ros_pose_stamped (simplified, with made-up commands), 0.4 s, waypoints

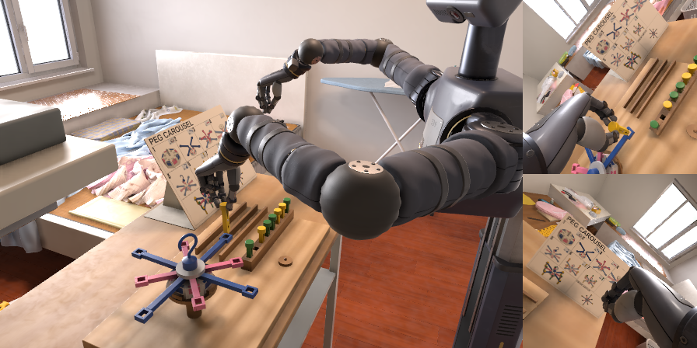R 547 -306 1147, 14 -2 -99, 98 -17 14, 0, tips 14 39 123, 21 48 125, 4 50 125, -12 51 122, -28 53 109. L 555 159 1062, -3 5 -100, -80 59 5, 14, tips 15 -32 124, 24 -61 125, 6 -61 126, -11 -43 56, -22 -42 51. Base. Camera 328 914 1486, 17 -89 -41, -98 -19 0
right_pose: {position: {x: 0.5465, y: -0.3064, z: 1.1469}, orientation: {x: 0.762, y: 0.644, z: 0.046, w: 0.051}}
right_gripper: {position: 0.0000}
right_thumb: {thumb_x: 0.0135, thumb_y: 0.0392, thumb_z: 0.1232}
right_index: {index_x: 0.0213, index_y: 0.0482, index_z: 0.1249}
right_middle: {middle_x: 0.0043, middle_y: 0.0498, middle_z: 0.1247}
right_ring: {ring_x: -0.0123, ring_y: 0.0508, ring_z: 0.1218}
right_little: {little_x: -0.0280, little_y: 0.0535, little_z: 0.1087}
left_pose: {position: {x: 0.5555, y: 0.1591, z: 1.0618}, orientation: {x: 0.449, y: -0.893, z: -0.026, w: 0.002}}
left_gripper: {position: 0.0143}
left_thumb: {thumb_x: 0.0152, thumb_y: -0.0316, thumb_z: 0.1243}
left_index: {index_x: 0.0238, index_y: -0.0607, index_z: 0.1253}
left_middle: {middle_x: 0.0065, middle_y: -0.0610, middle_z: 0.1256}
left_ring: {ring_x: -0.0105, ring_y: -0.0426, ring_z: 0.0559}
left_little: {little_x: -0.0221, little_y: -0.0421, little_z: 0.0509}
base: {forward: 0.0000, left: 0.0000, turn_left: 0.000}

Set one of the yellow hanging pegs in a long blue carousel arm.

right_pose: {position: {x: 0.5464, y: -0.3064, z: 1.1468}, orientation: {x: 0.762, y: 0.644, z: 0.046, w: 0.051}}
right_thumb: {thumb_x: 0.0147, thumb_y: 0.0428, thumb_z: 0.1223}
right_index: {index_x: 0.0215, index_y: 0.0510, index_z: 0.1248}
right_middle: {middle_x: 0.0043, middle_y: 0.0501, middle_z: 0.1251}
right_ring: {ring_x: -0.0123, ring_y: 0.0516, ring_z: 0.1218}
right_little: {little_x: -0.0279, little_y: 0.0533, little_z: 0.1087}
left_pose: {position: {x: 0.5555, y: 0.1593, z: 1.0599}, orientation: {x: 0.446, y: -0.895, z: -0.027, w: -0.002}}
left_gripper: {position: 0.0002}
left_thumb: {thumb_x: 0.0153, thumb_y: -0.0406, thumb_z: 0.1223}
left_index: {index_x: 0.0228, index_y: -0.0566, index_z: 0.1244}
left_middle: {middle_x: 0.0060, middle_y: -0.0557, middle_z: 0.1236}
left_ring: {ring_x: -0.0106, ring_y: -0.0425, ring_z: 0.0558}
left_little: {little_x: -0.0217, little_y: -0.0421, little_z: 0.0510}
base: {forward: -0.0001, left: 0.0000, turn_left: 0.000}
